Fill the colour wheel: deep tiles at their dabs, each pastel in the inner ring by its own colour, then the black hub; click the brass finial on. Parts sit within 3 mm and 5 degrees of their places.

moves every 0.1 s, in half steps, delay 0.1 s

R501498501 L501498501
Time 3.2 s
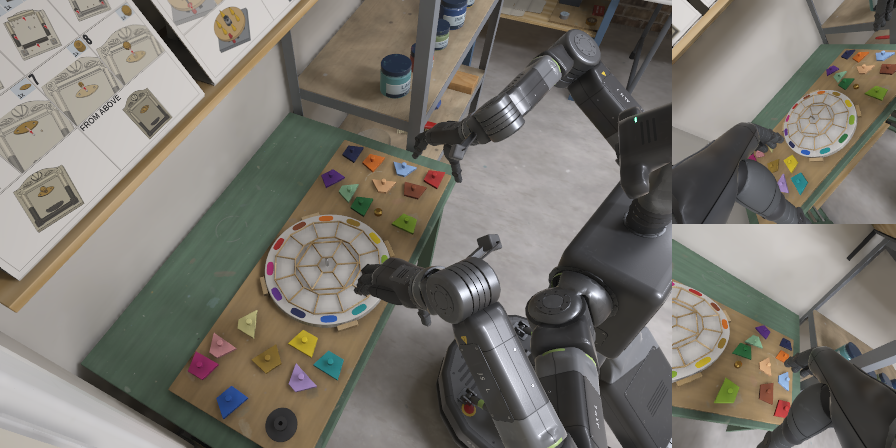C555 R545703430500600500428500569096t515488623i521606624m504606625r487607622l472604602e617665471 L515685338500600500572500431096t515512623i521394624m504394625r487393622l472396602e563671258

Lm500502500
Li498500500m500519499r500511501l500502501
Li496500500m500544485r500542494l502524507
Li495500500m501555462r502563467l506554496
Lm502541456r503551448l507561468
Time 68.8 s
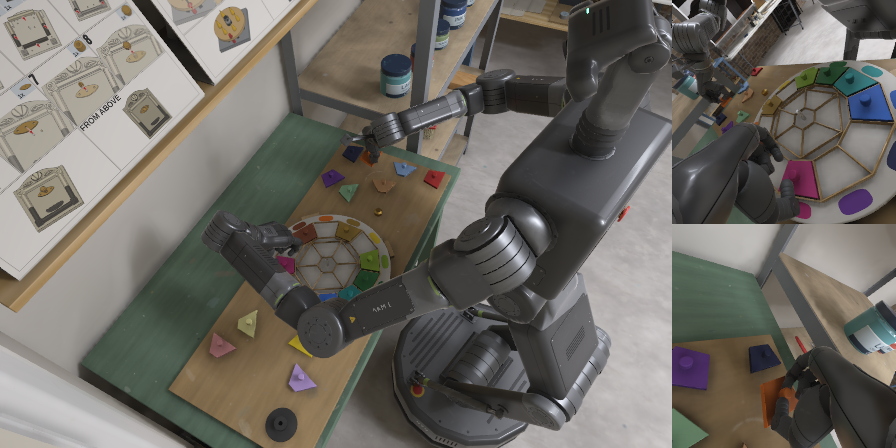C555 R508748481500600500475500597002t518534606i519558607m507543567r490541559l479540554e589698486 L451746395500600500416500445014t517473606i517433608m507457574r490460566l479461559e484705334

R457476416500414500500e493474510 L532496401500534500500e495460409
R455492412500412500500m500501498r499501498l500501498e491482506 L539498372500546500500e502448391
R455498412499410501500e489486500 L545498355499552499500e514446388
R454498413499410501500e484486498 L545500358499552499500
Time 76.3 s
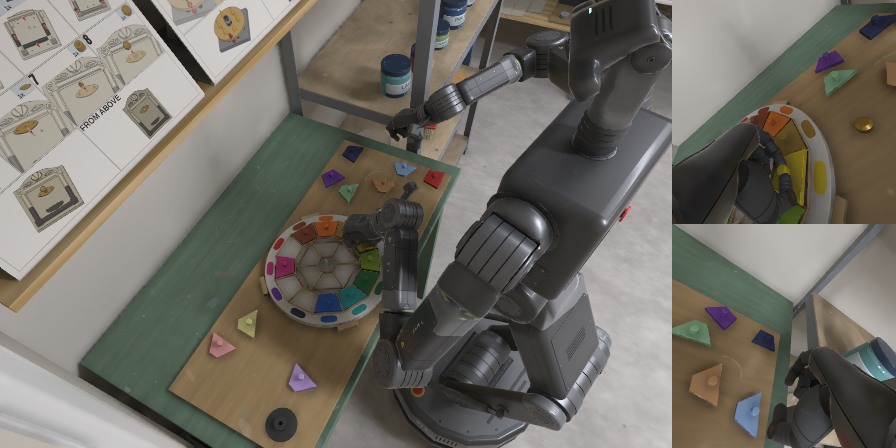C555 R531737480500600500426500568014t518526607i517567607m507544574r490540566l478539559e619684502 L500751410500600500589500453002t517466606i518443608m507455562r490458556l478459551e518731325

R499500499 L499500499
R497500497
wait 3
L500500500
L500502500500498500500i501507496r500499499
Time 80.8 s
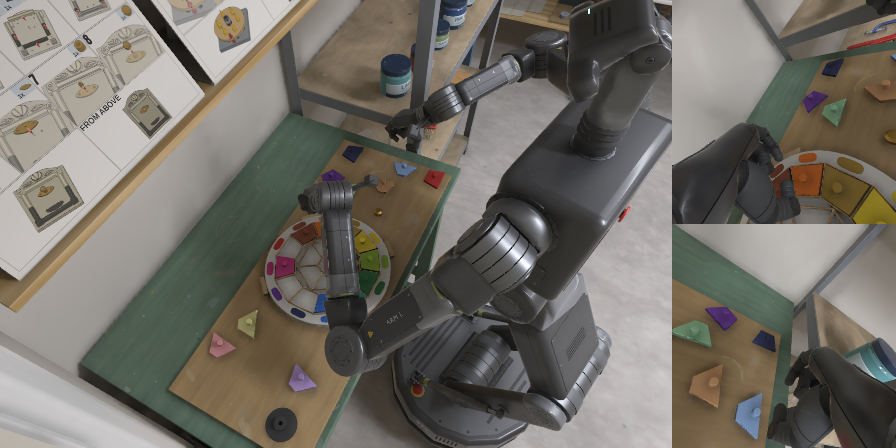C555 R531737480500600500426500568014t518526607i517567607m507544574r490540566l478539559e619685502 L477737422500600500546500411014t517473606i517432608m506456574r490460566l479461559e496718328

Le559554543
R503498500 Le562550549
Le563546553
Le565540557
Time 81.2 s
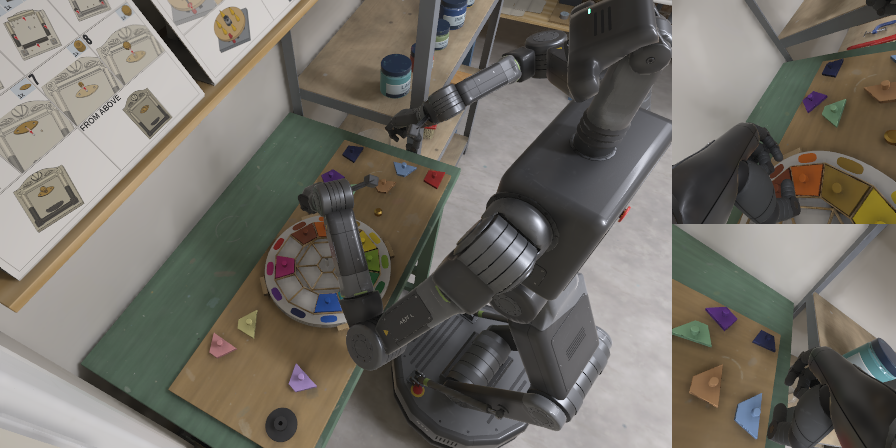C555 R531737480500600500426500568014t518526607i517567607m507544574r490540566l478539559e619685502 L477737422500600501546500411014t517473606i517432608m506456574r490460566l479461559e506727335

Le565534560
Le565528563
Le553520554
L501498499
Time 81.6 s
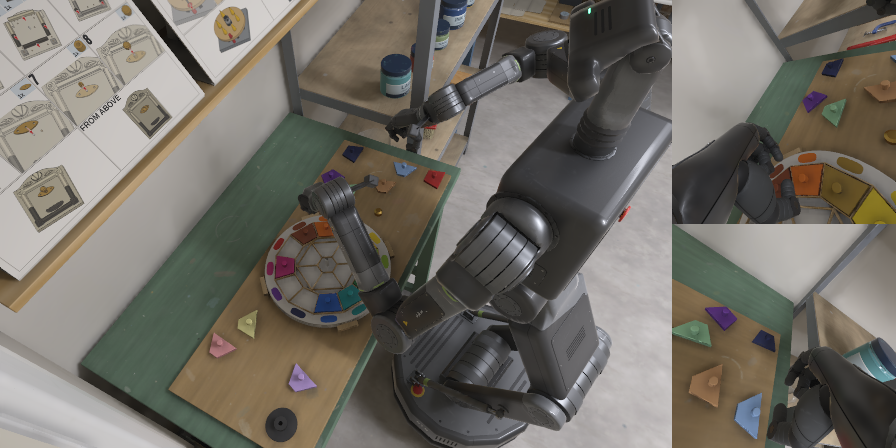C555 R531737480500600500426500568014t518526607i517567607m507544574r490540566l478539559e619685502 L477737422500600501546500411014t517473606i517432608m506456574r490460566l479461559e519734346

hold
hold
hold
hold
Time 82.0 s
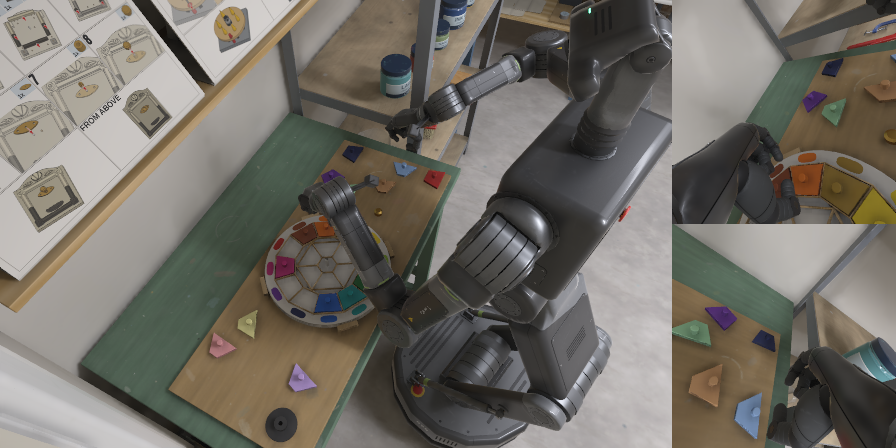C555 R531737480500600500426500568014t518526607i517567607m507544574r490540566l478539559e619685502 L477737422500600500546500411014t517473606i517432608m506456574r490460566l479461559e522735350

R501494499500490500500
R503490500500478500500 Le490496493
R504490501500462500500
R504494501500454500500 L501498499
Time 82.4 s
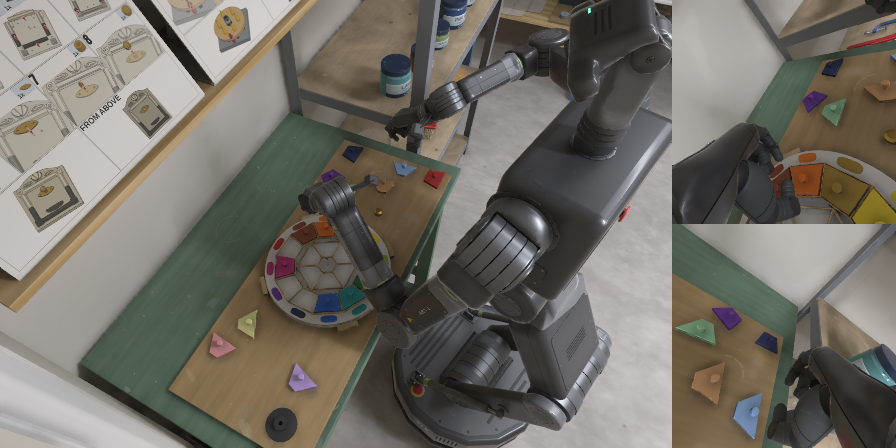C555 R531736480500600500420500561014t518526607i517567607m507544574r490540566l478539559e620684503 L477737422500600500546500411014t517473606i517432608m506456574r490460566l479461559e522735349

R504498501500460500500
R503498500500472500500
R503502500
R501506499
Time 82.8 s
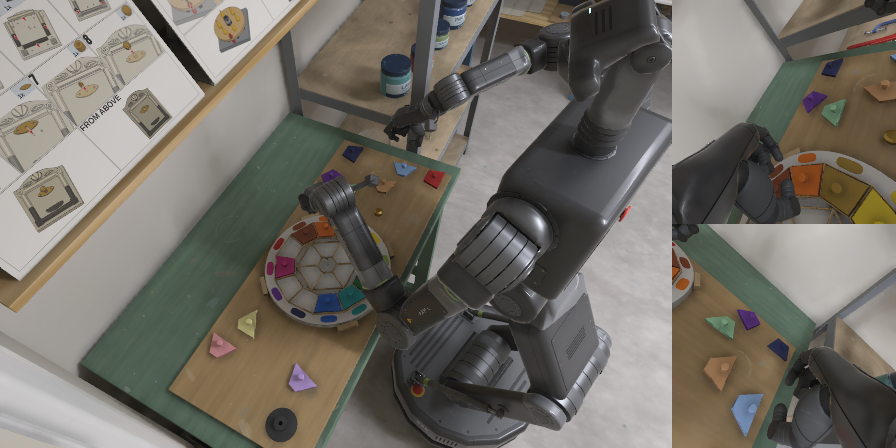C555 R531736481501600500408500539014t518526607i517567607m507544574r490540566l478539559e626681504 L478737422500600500546500411014t517473606i517432608m506456574r490460566l479461559e521735349

hold
hold
hold
B500501501
B499504507
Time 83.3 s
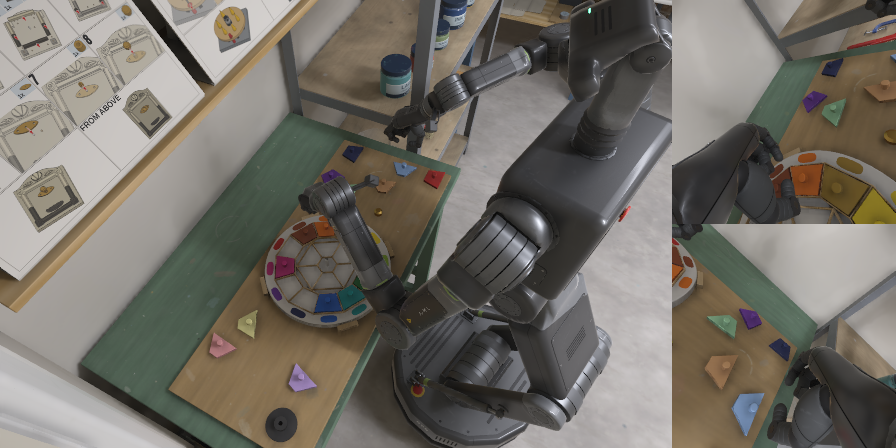C555 R532737481500600500408500539014t518526607i517567607m507544574r490540566l478539559e626681504 L478737422500600500546500411014t517473606i517432608m506456574r490460566l479461559e521735349

B497510519
B495518534
L497498491500500500500 B493526547
B491532558
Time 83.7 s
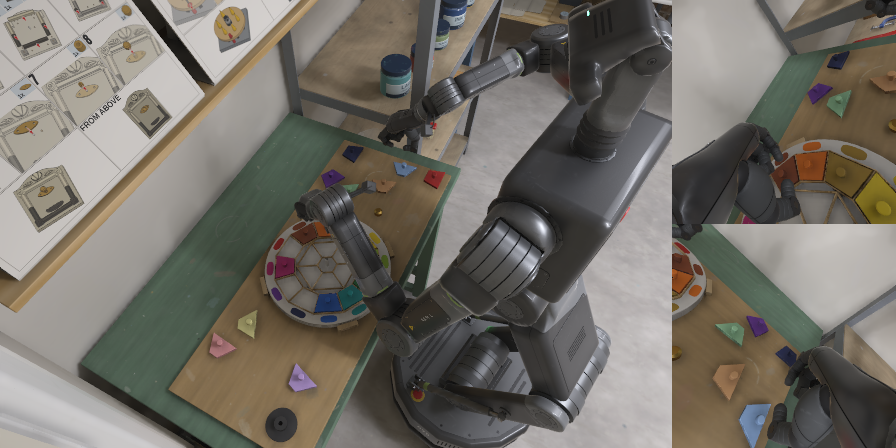C555 R525737475500600499406500534014t518526607i517567607m507544574r490540566l478539559e618681502 L474737414500600500550500413014t517473606i517432608m506456574r490460566l479461559e521735342

B489537567
R501498499 B487540574
B487541577
B487541577
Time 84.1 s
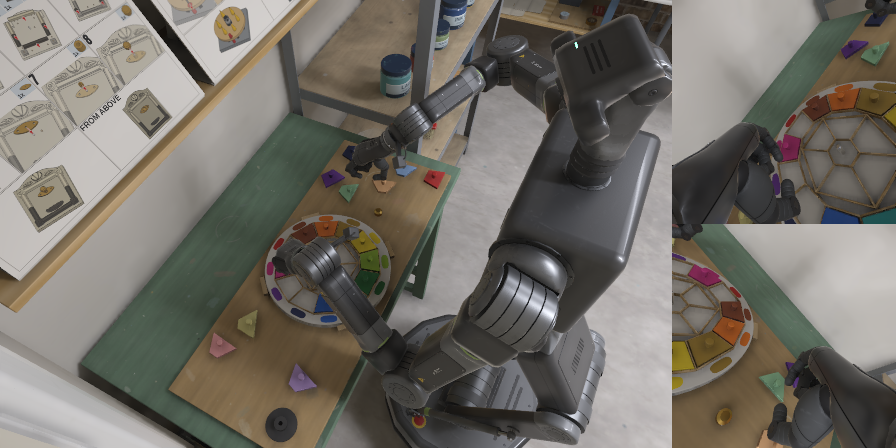C555 R505737451500600500402500519014t518526607i517567607m507544574r490540566l478539559e589681491 L465737382500600500563500423014t517473606i517432608m506456574r490460566l479461559e524735315

B487541576
B488538571
B490533562
L503498503 B492528552
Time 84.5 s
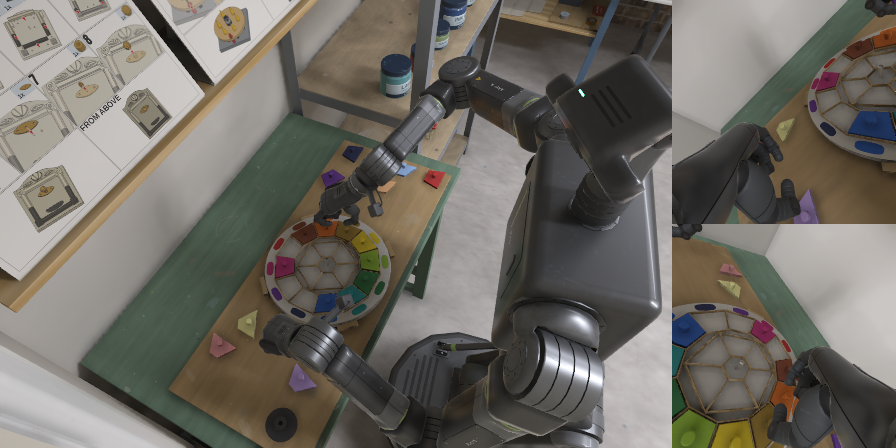C555 R484737409501600500400501494014t518526607i517567607m507544574r490540566l478539559e559681472 L461737333500600500580500440014t517473606i517432608m506456574r490460566l479461559e533735286

R503498506499498501500 B494522540
B496514526
B498507512
hold
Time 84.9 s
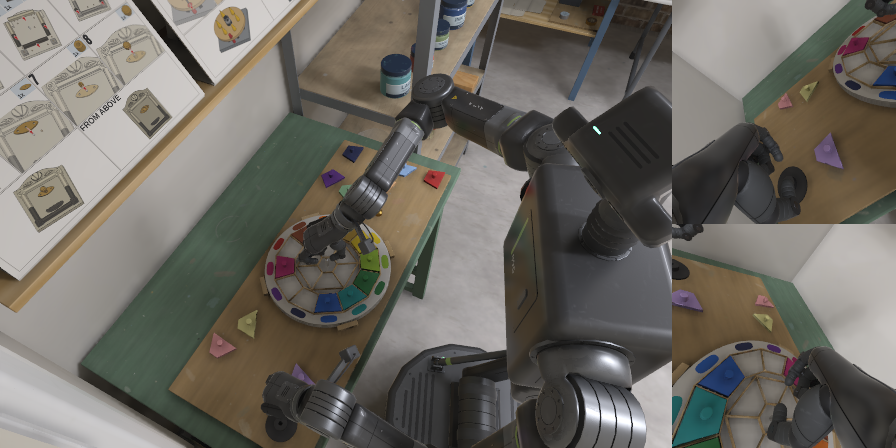C555 R477737387500600500402500481014t518526607i517567607m507544574r490540566l478539559e544681459 L464737308500600500587500450014t517473606i517432608m506456574r490460566l479461559e541735271

hold
hold
hold
hold
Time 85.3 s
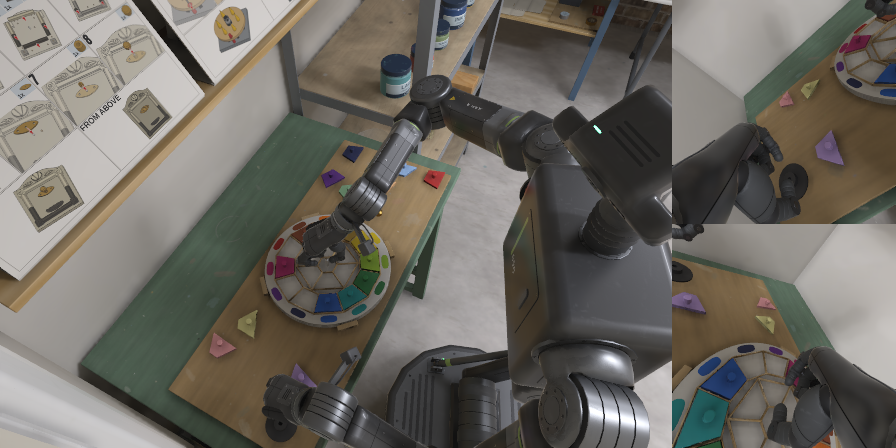C555 R477737387500600500402500481014t518526607i517567607m507544574r490540566l478539559e544681458 L464737308500600500587500451014t517473606i517432608m506456574r490460566l479461559e541735271

R506500514500508500500
R510504538500520500500
R515510575501538501500
R519512605501552501500
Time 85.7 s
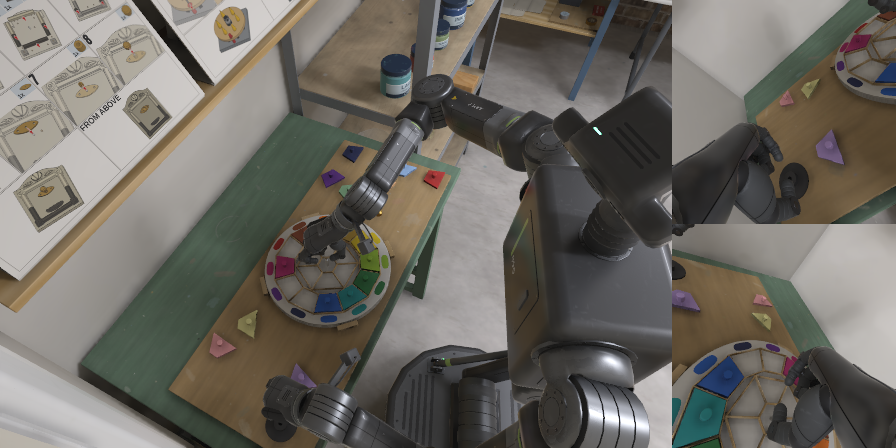C555 R478737390500600500401500487014t518526607i517567607m507544574r490540566l478539559e546681459 L464737308500600500587500451014t517473606i517432608m506456574r490460566l479461559e541735271

R523514623500562500500
R524516630500566500500e558484530
R524518630501568499500
R523518635501568499500
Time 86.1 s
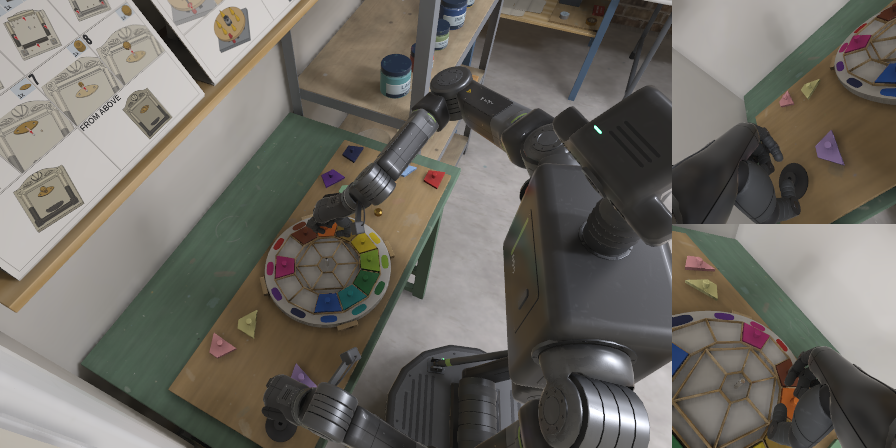C555 R481740409500600500402500520014t518526607i517567607m507544574r490540566l478539559e557680465 L464737308500600500587500451014t517473606i517432608m506456574r490460566l479461559e541735271

R524518633501568499500
R523516632501566501500
R523512629501566501500
R523506632500568500500
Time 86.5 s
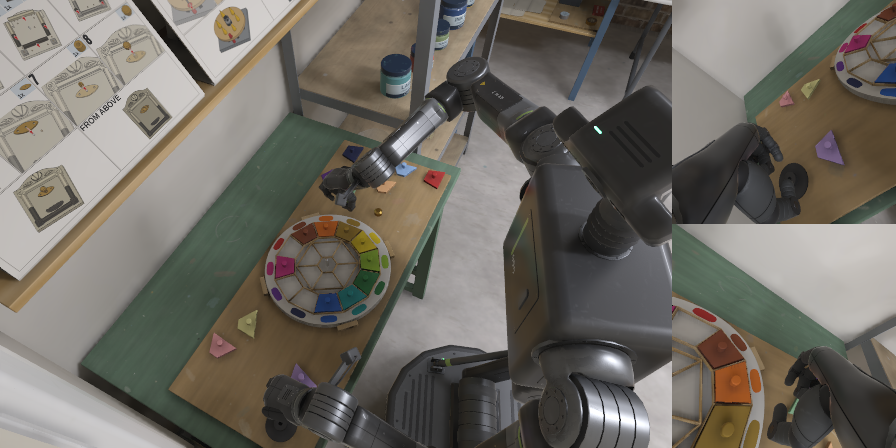C555 R486744436500600500422500562014t518526607i517567607m507544574r490540566l478539559e567678469 L464737308500600500587500451014t517473606i517432608m506456574r490460566l479461559e541735271

R524500630501568499500e515484507
R523496632501568499500
R523496632503568500500
R523498629503566500500
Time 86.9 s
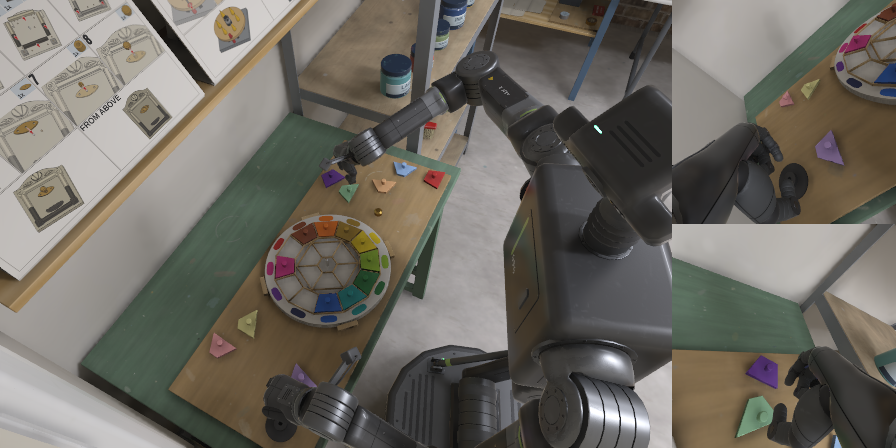C555 R491745466500600500463500593014t518526607i517567607m507544574r490540566l478539559e571675471 L464737308500600500587500451014t517473606i517432608m506456574r490460566l479461559e541735271

R522504616501560499500
R518510601500552500500
R514520571500538500500
R510526544503524500500
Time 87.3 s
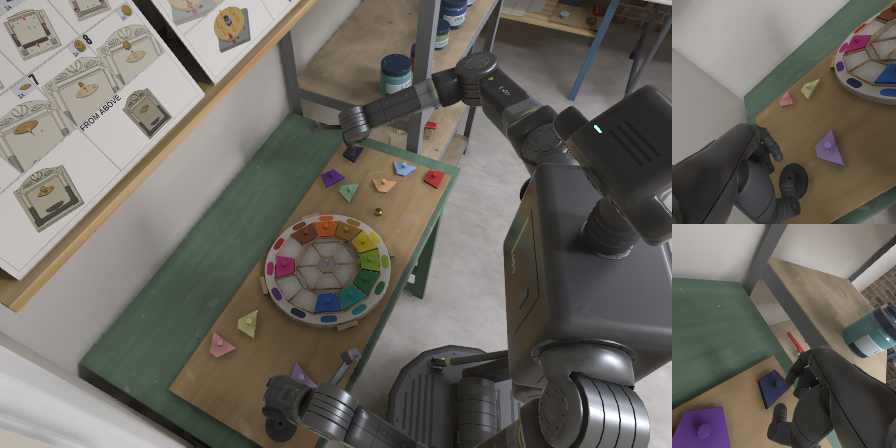C555 R495747490500600500505500600014t518526607i517567607m507544574r490540566l478539559e570676470 L464737308500600500587500451014t517473606i517432608m506456574r490460566l479461559e541735270

R504526518
R503520506
R500510497500500500500
R500502497
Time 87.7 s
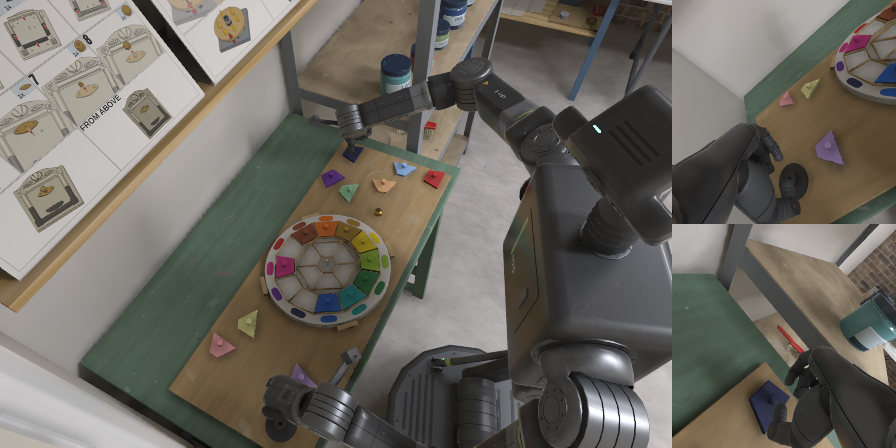C555 R496752496500600500516500599014t518526607i517567607m507544574r490540566l478539559e567679469 L464737308500600500587500451014t517473606i517432608m506456574r490460566l479461559e541735270

hold
hold
hold
hold
R500496497
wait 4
Re504508499
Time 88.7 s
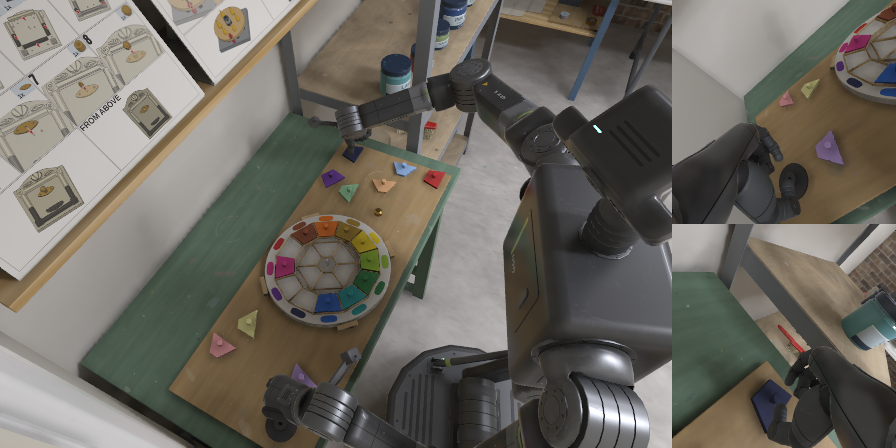C555 R496752496500600500516500599014t518526607i517567607m507544574r490540566l478539559e567679469 L464737308500600500587500451014t517473606i517432608m506456574r490460566l479461559e541735270

Re507522496
Re511534492
Re511542489
Re510542487
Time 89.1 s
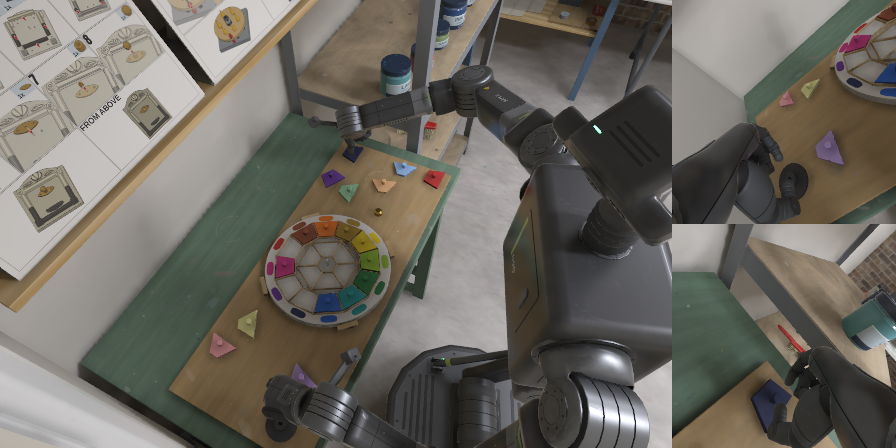C555 R496752496500600500516500599014t518526607i517567607m507544574r490540566l478539559e568683468 L464737308500600500587500451014t517473606i517432608m506456574r490460566l479461559e541735270

Re510546485
R500496497e509546483
Re507550479
Re506552475
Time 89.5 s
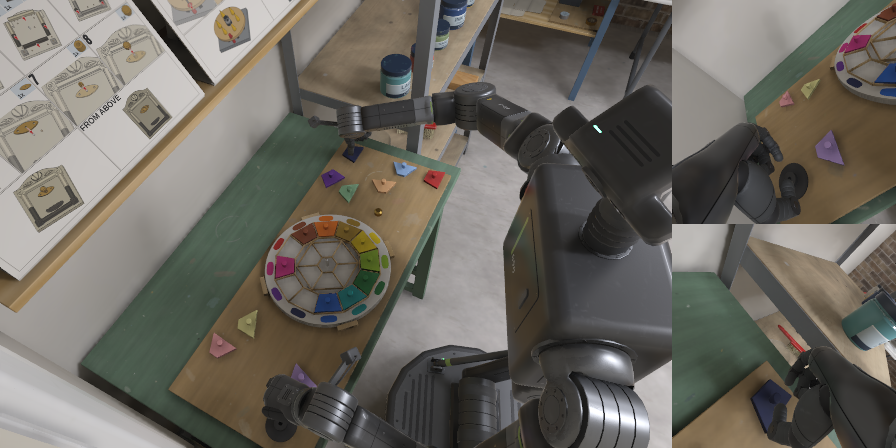C555 R496752496500600500516500599014t518526607i517567607m507544574r490540566l478539559e570691465 L464737308500600500587500451014t517473606i517432608m506456574r490460566l479461559e541735270

Re503552472
Re500552469
Re497554463
Re493554459
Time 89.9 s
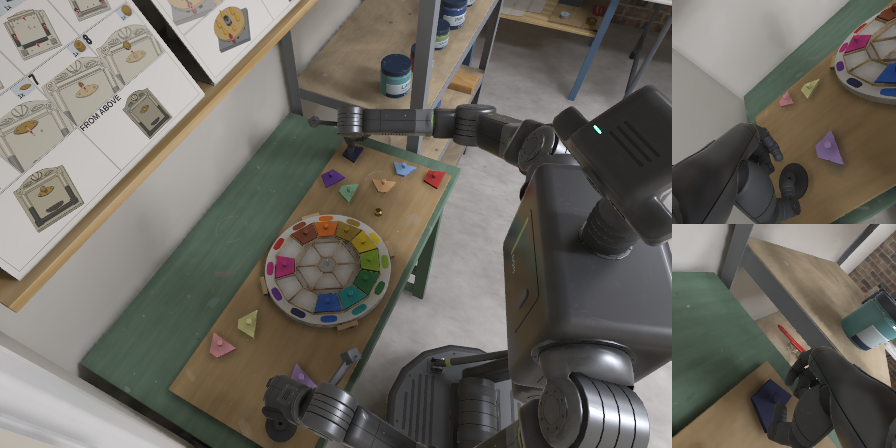C555 R496752496500600500516500599014t518526607i517567607m507544574r490540566l478539559e571702460 L464737308500600500587500451014t517473606i517432608m506456574r490460566l479461559e541735270

Re489554455
Re486552452
Re482550448
Re478546446
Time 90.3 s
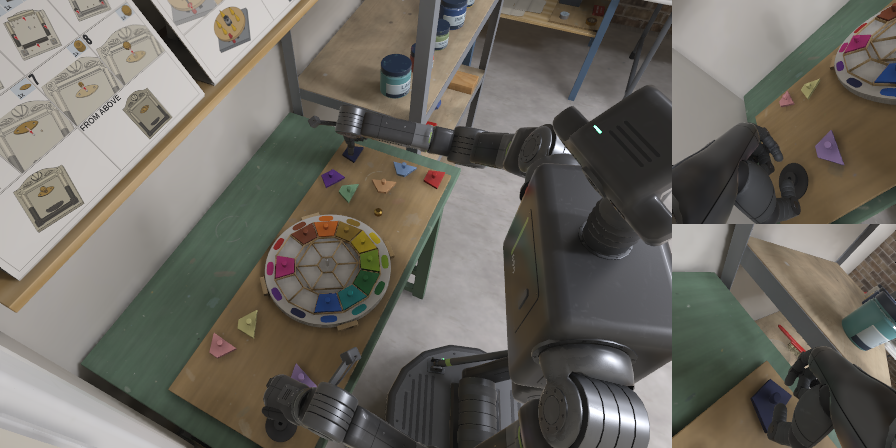C555 R496752496500600500516500599014t518526607i517567607m507544574r490540566l478539559e568712452 L464737308500600500587500451014t517473606i517432608m506456574r490460566l479461559e541735270

Re474542442
R501496499e471538442
R501496499e478524457
hold
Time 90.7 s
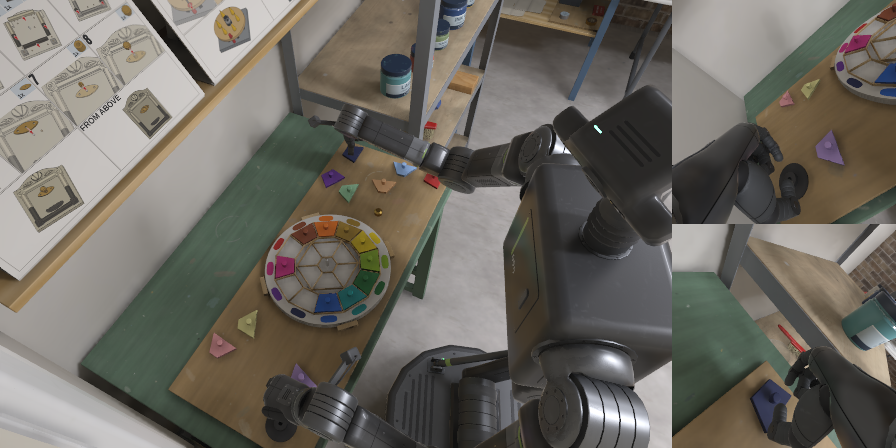C555 R496752496500600499516501599014t518526607i517567607m507544574r490540566l478539559e563720441 L464737308500600500587500451014t517473606i517432608m506456574r490460566l479461559e541735270

hold
hold
R500508497501502501500
R499518496
R499524496
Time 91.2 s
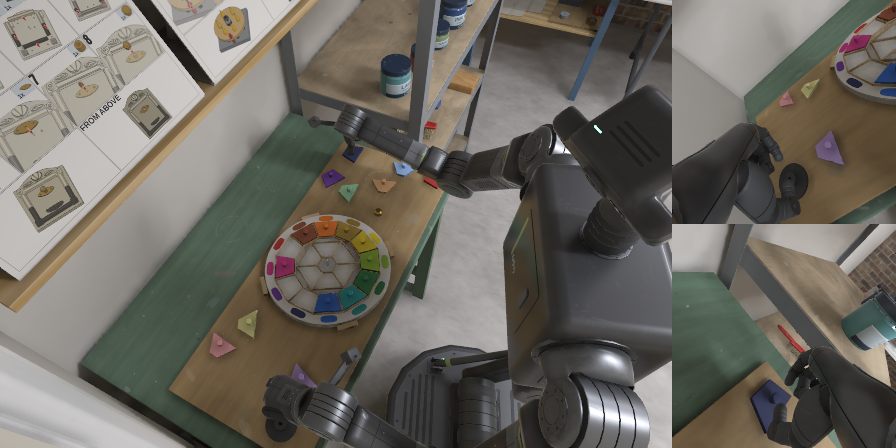C555 R496753496500600500516500599014t518526607i517567607m507544574r490540566l478539559e562722438 L464737308500600500587500451014t517473606i517432608m506456574r490460566l479461559e541735271

R500522497
R500516497
R500512497
hold
